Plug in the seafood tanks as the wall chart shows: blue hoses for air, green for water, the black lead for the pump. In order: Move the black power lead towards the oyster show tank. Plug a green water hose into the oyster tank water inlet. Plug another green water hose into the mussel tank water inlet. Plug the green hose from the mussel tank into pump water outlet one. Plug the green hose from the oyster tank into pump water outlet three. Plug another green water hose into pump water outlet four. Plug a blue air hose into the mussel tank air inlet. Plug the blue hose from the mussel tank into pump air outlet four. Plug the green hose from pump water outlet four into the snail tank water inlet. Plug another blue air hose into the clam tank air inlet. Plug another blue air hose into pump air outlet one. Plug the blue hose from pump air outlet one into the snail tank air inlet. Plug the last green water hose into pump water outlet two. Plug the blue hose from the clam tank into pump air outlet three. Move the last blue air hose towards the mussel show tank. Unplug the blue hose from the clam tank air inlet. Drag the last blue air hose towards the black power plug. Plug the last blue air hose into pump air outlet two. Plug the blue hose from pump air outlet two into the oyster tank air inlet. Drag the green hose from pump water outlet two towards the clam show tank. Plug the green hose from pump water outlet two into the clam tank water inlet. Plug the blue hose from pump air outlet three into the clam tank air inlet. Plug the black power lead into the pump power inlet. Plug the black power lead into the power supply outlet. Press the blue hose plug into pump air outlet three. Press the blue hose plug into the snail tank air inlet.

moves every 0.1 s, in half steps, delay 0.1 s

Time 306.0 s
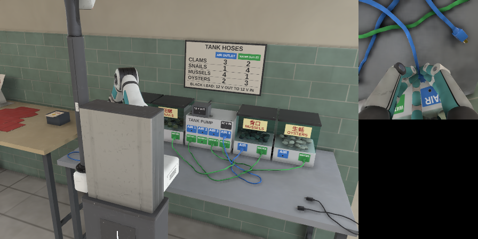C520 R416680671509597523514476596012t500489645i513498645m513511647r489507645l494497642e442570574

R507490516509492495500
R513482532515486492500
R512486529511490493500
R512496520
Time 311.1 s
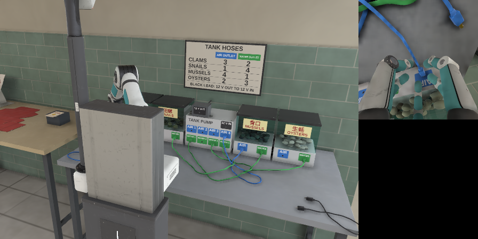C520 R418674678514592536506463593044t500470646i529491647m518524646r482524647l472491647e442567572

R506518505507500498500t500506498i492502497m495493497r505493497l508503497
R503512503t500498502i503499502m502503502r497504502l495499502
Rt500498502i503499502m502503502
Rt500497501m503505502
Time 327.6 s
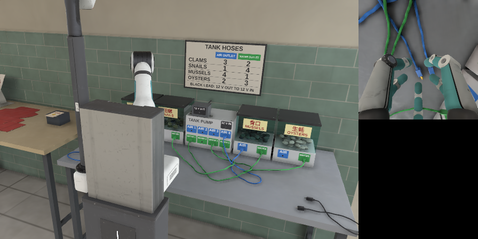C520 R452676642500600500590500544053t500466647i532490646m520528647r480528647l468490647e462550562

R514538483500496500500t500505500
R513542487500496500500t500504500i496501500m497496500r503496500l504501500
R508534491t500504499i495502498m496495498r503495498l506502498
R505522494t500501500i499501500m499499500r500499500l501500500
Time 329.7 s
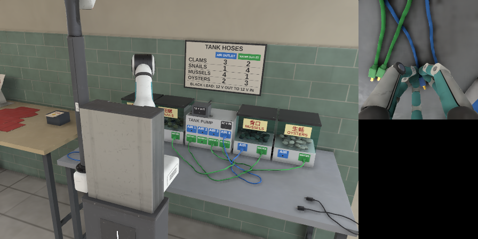C520 R454687639501600501588499547011t500488644i512498644m512510645r488507645l495497641e463553566

R501494498
R501488498
R503474497500498500500m484484486
R509456495500492500500
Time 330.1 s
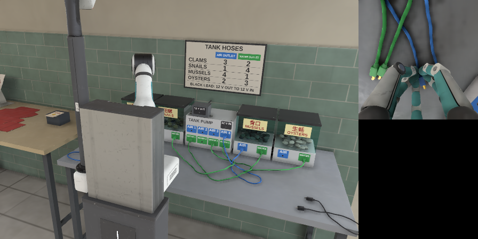C520 R455686639501600501588499547012t500488644i512498644m512510646r487507645l495497641e463552565

R522440492500484500500
R536428488500476500500
R551426486500468500500
R567436483500462500500
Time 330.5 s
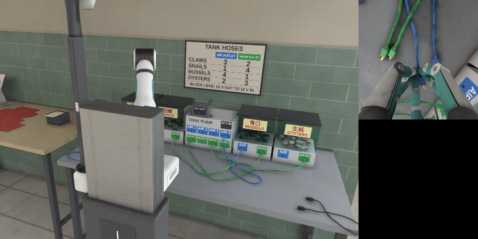C520 R460672637501600501580499559012t500488644i512498644m512510646r487506645l495497641e465546559

R578452479501460498500r516489488
R591470475505458497500
R603484474507456495500
R610494472509456492500
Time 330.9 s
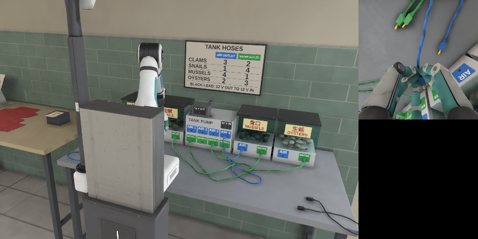C520 R479664633501600504558496581012t500488644i512498644m512510646r487506645l495497641e472539550

R610498472511456491500
R608496471512456489500
R601496475512458489500
R589500484509462489500t500512493
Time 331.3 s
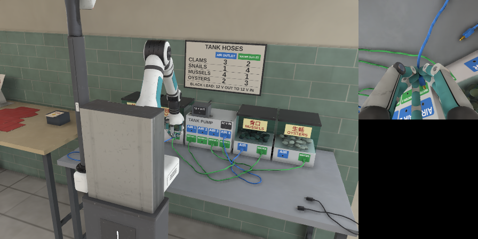C520 R502663627505599513528486595012t500488644i512498644m512510646r487506645l495497641e480536543

R574504499509470489500
R553508518506480492500
R532508527505488494500
R516508524
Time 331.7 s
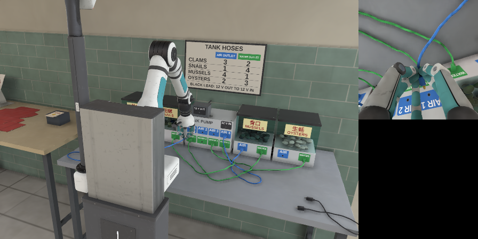C520 R516665629507598520508480598012t500488645i512498644m512510646r487506644l495497641e485537543

R508504515
hold
hold
hold
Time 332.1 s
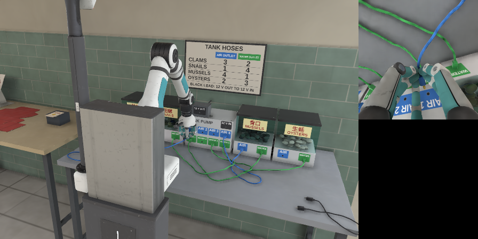C520 R518666632508597521506479597012t500488645i512499644m512510646r487506644l495497641e486539546

hold
hold
R509496518500498500500
R515494536
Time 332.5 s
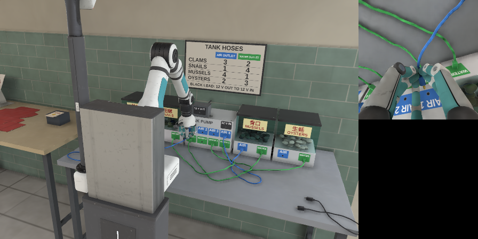C520 R518666632508597521506479597012t500488645i512499644m512510646r487506644l495497641e486539546

R513496534500498500500
R509500521
R507500514
R505498509
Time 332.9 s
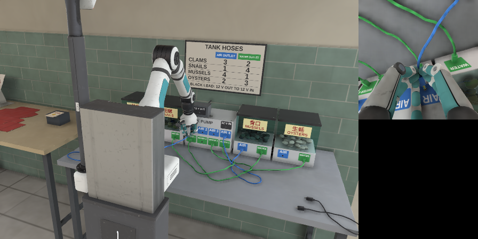C520 R521666639508597521505479598012t500488645i512499644m512510646r487506644l495497641e488542550

R503492505503500500500
R502484501507500498500
R502478501511500496500i482504488r516489488
R503476503515500494500
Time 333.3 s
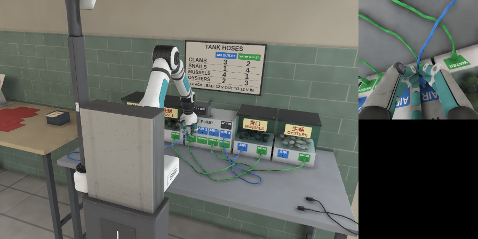C520 R521664640509597523505476597012t500488645i512498644m512510646r487506644l495497641e488542550

R505482504515500494500
R503488505515500494500
Rl511505492
hold
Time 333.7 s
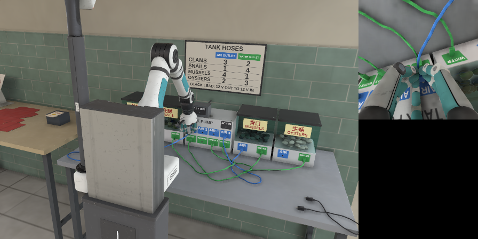C520 R521662640512594531504468595012t500488645i512498644m512510646r487506644l495497641e487539547

hold
R505492504
R503494500506500500500
R503492500514500496500
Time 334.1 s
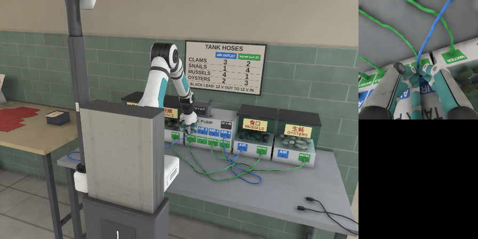C520 R521662641512594532504467594012t500488645i512498644m512510646r487506645l495497641e486539546

R502490501519500493500
R503488505516500493500
R504490511511500496500
R507494516t500512493i483504489m485486487r515489489l509504493
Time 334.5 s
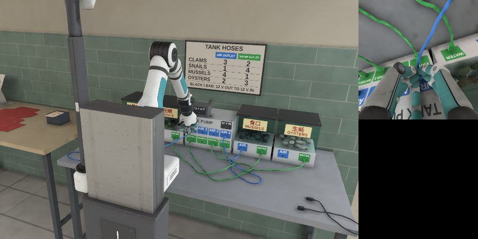C520 R521661641516590541502458591011t500488645i512497644m511509646r488506644l496497641e486537544

R510494522t500508496i488503494m488491492r512495494l504503498
R511494525t500505497i492502496m491495495r510498496l500503500
R511494525t500507497i491503495m490494494r511498496l502504499
Rt500509495i489504493m489492493r512496494l503504497
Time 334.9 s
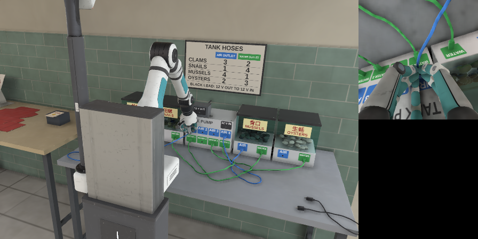C520 R522662643516590541503458591011t500486646i512495645m511508645r487505644l496495641e486538545

R507494516t500510495i487505493m489492493r512496494l504505497
Rt500511494i486506492m488491492r513495493l505506496
Rt500512494i485506491m487490491r514494492l506506496
R506494515t500512493i485506490m488490490r513493491l506506495
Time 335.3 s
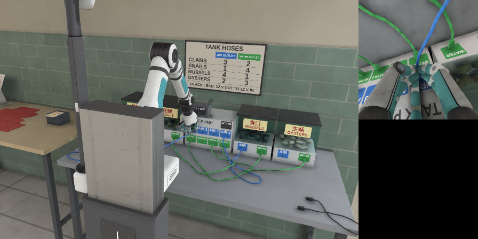C520 R522661643516590541503458591011t500485646i512495645m511507645r487504644l496495641e486539546

R504494508t500505496i493503494m493496494r508499495l498503499
R501496498t500491499i508499499m503509499r499512500l483498503
R500496494t500482501i519495502m509518502r492521503l473495506
R500494494t500481502i520495502m510520503r491522503l473494506
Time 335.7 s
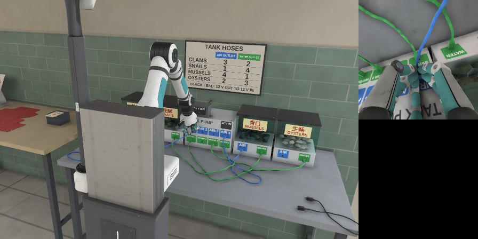C520 R522662643516589542503457590017t500482644i516494644m512511644r487507643l490494642e486538545

R496490492t500486501r491524503
R496488489t500496500i506498500m503506500r491521502
R496484486494498500500m501501500r493520502
R496476486489498504500r495517502
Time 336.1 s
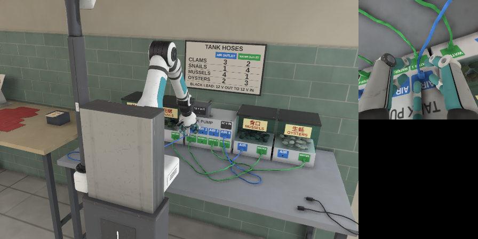C520 R521661640516589542503457590051t500465646i532490646m520528646r480524645l468489646e485537543

R493464484484500507500r496514502
R490456484481500507500r497510502
R489460485481500507500
R489468488485498506500r500500501
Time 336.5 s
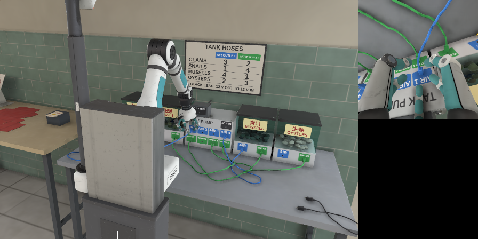C520 R519653637512594532504468594059t500466646i532489646m520527647r476538647l467489647e484535539

R495480493492498504500r503492500
R498492496496500502500r504489499
hold
hold
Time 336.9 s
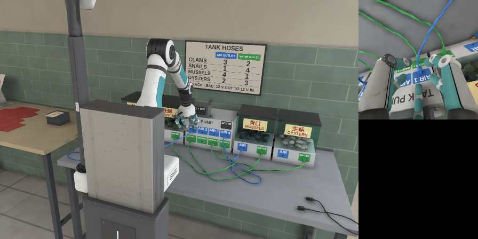C520 R518650636510596526505473596055t500466646i532489646m520527647r479531647l467489647e483534539

hold
hold
R486498486502504501500t500503500i498501500m497497500r502497500l503501500
R466500472500510503500t500504500i496501500m497496500r503496500l504502500
R440500460498518506500t500504500m497496500r503496500l504502500
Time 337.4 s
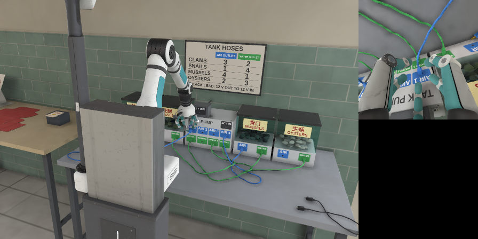C520 R516650635510596526506473596051t500466646i532490646m520527647r480528647l468489647e483534538

R417500456495526509500t500504500i496501500r502496500l504502500
R398504475495530512500t500502500i497501500m498497499r502497499l503501499
R391510503495532512500t500507498i490503497m493491496r506491496l510503496
R384512526494532510500t500501500i499500500m499500500r501500500l501500500
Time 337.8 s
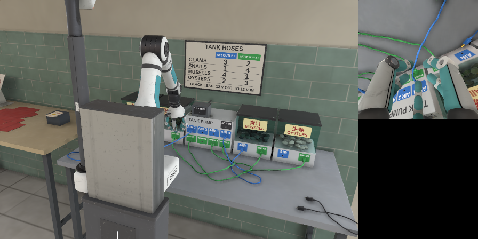C520 R499651628509597522524476594041t500471646i528491646m517523647r483523646l473491646e477531533

R383514537494532510500t500504498i494502498m496495498r504495498l506502498
R383514543494532510500t500497501i504499502m503504502r498504502l496499502
R385514544495532509500
R388518547495532509500
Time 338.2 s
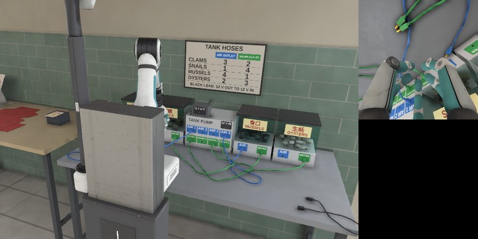C520 R473654635507599516548483586032t500475645i523492645m513519645r486519645l477493645e470535541

R395524548495532509500
R413538555495530509500
R431550560495528506500r499500500
R450558563495526506500
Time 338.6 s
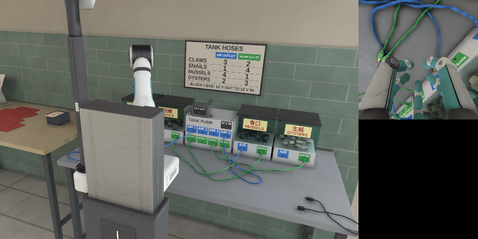C520 R452659645505599511566489574039t500472646i527491647m516522647r484523646l474492646e462543555

R460558560498524506500
R471544547502518504500
R481528529502512501500
R493510512502506501500
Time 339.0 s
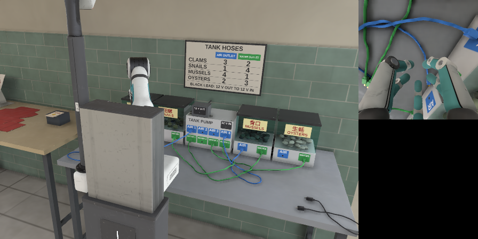C520 R441673660503600506580494560040t500472646i527491647m516522647r483523646l474492646e456558569

hold
hold
hold
R502508501t500501500i498501500m499499500r501499500l501500500
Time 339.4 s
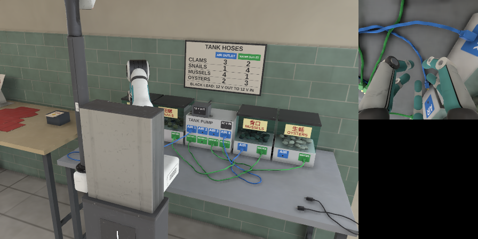C520 R439674661503600507582494557040t500472646i527491647m516522647r483523646l473492646e456560571

R505518504t500504500i496501500m498497500r502497500l504501500
R509532508t500504499i494502498m496495498r504495498l506502498
R508538509t500501500i498500500m499499500r501500500l501500500
R505540507t500501500i498501500m499499500r501500500l501500500
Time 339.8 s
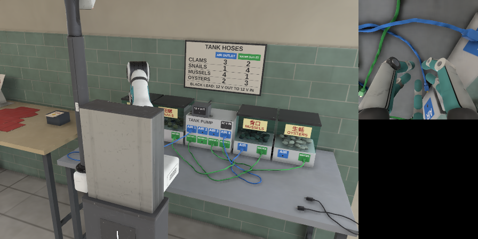C520 R440679663503600507582494557034t500475646i524492647m514520646r485520646l477493646e456563573

R503534503t500506498i491503497m495493497r505493497l508502497
R503522500t500500501i500501500m500500501r500500501l500500501
R503512497t500502500i497501499m498497499r501497499l503501499
R502502488502502501500t500498502i505498502m503503502r498503502l496499502
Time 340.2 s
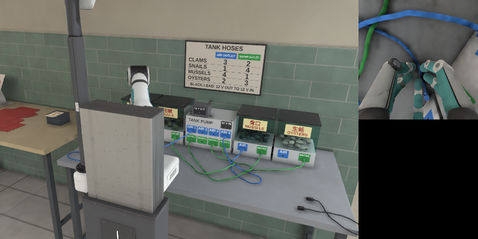C520 R441687664503600506582494557025t500478645i518494645m511516645r488517645l481494645e456567576

R504502477502504501500
R505502463500506500500t500496502m502503501
R507502448500508500500t500495501
R506504440500510500500t500495502l497499501
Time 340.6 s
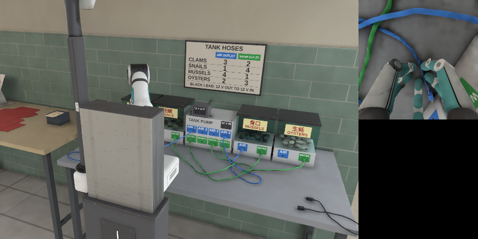C520 R441687660502600507583494555029t500479646i522493647m514519647r487519646l479493646e456564574

R506504440498510499500t500495502
R506504440498510499500t500495502i500499500
R506504443498510499500l497499502
R506504453t500495502
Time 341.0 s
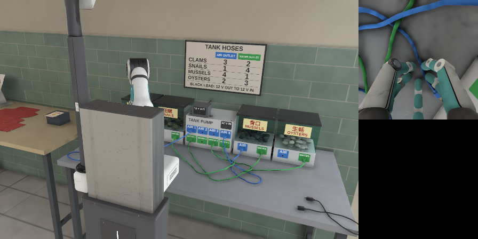C520 R442687649503600507587494549031t500477646i523493647m514519647r486519647l478493646e456557569

R504504467500504500500t500493502i501499500m501501500r498502500l495498502
R503498481t500489502i505497499m503504500r496504500l491497501
R504490493t500485501i510496499m505507500r495507500l486495501
R509480502498502499500t500485501m505507500r495507500l485495500
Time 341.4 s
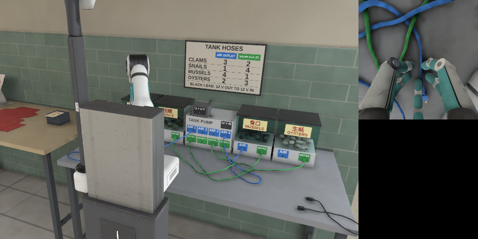C520 R443686642503600507589494545036t500473647i525492647m515521647r485521647l476492647e457553565

R518468507497502500500t500495500i505499501l495498500
R534466510496504502500t500503499l501500500
R549468513495506503500t500506499
R558474515495506503500
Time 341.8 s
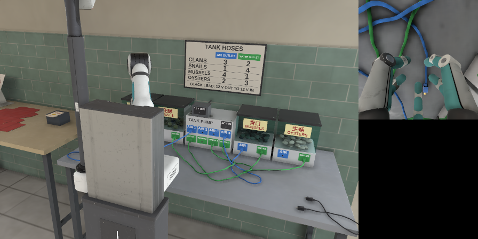C520 R447681644503600505590495544054t500462647i533489647m520527647r480527647l465488647e459552564

R557478513495506503500
R543486508496506502500
R527490505
R514494502499502502500
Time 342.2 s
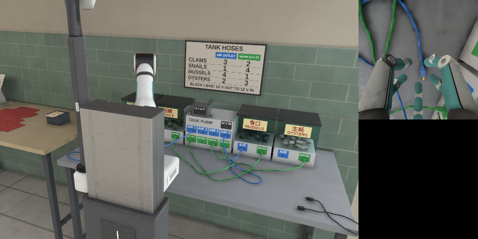C520 R458677647500600501592499540052t500466647i533490647m520527647r480528647l467489647e465552565

hold
R501498498500500500500
R500498497
hold
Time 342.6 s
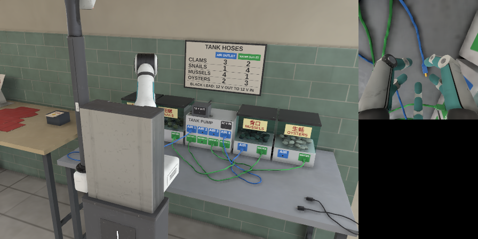C520 R460676647500600500592500539052t500466647i533490647m520527647r480528647l467489647e466552565

hold
hold
hold
hold
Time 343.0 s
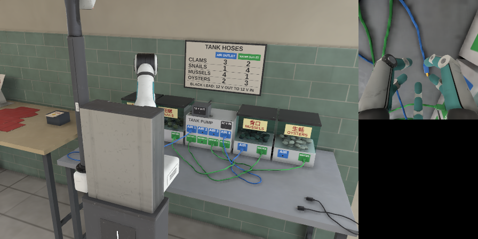C520 R460676647500600500592500539052t500466647i533490647m520527647r480528647l467489647e466552565

hold
hold
R500510506500506500500t500503500i496501500m498497500r502497500l504502500
R500524516500514500500t500505500i494502500m497496500r503496500l506502500
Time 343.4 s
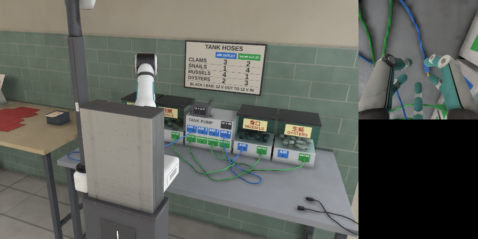C520 R460676647500600500592500539052t500466647i533490647m520527647r480528647l467489647e466552565

R499538517500516500500t500505500m497496500r503496500
R500544513500514500500t500503499i496501498m498497499r502497499l504501498
R500534506t500508497i489503495m493491496r506491496l511504495
R502518501t500501499i497501499m499498499r501498499l503501499
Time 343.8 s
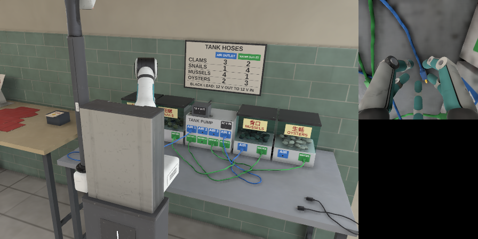C520 R460684651500600500596500529042t500471646i527491647m517524647r483524646l473491647e465558571

R501506498t500505498i492503497m495493497r505494497l508503497
R501502496t500497502i505498502m502504502r498504502l495498502
Ri505498502m503504502
Rt500497502i504499503r498504503l497499503
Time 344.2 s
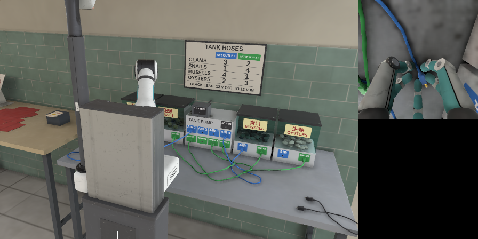C520 R460687651500600500596500528031t500475645i520493644m514518644r486519644l480493644e465560572

Rt500502501i497501501m501501501r502498501l503501501
Rt500506500i492503500m500501500r505494500l508503500
Rt500510500i490503500r506491500l510503500
Rt500511500i490503500r507490500l510503500
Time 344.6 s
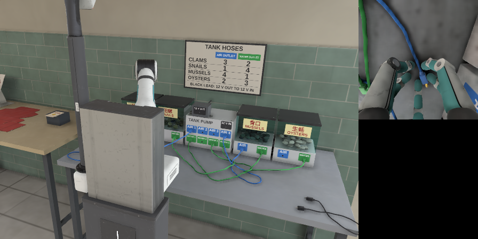C520 R460687651500600500596500528035t500476647i522493647m517523647r486520647l478493647e465560572

Rt500505500i495502500r503496500l505502500
Rt500505499i495502499r504496499l504502499
Rt500505497i493502496m497495498r505495496l505502497
Rt500511494i485504491m491488494r510488491l513504492
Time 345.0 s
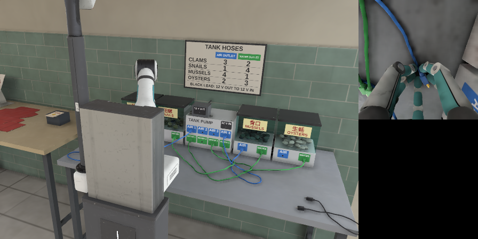C520 R460687651500600500596500528025t500483647i516496647m517523646r490513647l487496647e465559572

Rt500516490i478506485m487482489r514483486l519506487
Rt500515491i477505485m487484489r514483486l517506488
Rt500511494i482503490m491490494r513488490l510504494
Ri482502490
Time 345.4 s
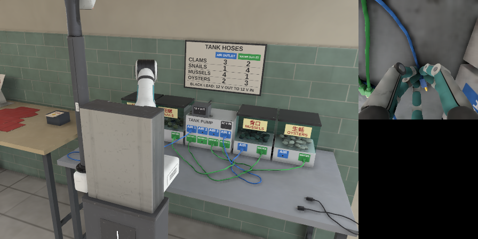C520 R460687651500600500596500528013t500489644i513500645m513514643r489507645l498499640e465560572

hold
Rt500511493i480502488m491491493r515487488l508503494
hold
Rt500513492i478503486m490489492r516485486l510504492
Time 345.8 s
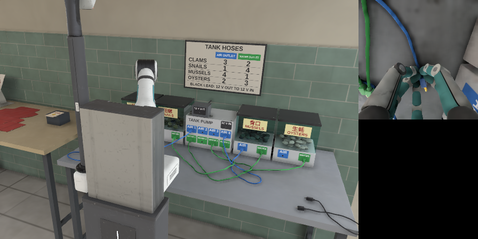C520 R460687651500600500596500528013t500489645i513500645m513514643r489508645l498499641e465560572

hold
hold
R498498499
Rt500508495i484501491m496497498r513490491l504501497
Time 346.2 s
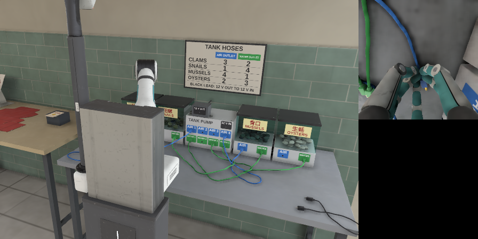C520 R460687651500600500596500528010t500489645i513500645m510511641r489508645l498499640e465560572

Rt500504498i489499495m500502501r509495495l499500501
Rt500502499i492498497m501504502r507497497l497499503
Rt500501499i494499497m501504502r506498497l495498503
Rt500494500i502496499m503507502r501504499l487496504
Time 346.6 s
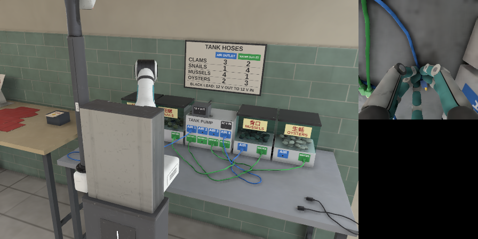C520 R459687651500600500596500528011t500489645i513500646m511512642r489508646l498499640e465560572

Rt500485501i511493500m505510503r495512500l477493505
Rt500483501i515492501m505510503r493515501l474492506
Rt500485501i514492501m504508502r494515501
Rt500489501i508496501r497509501
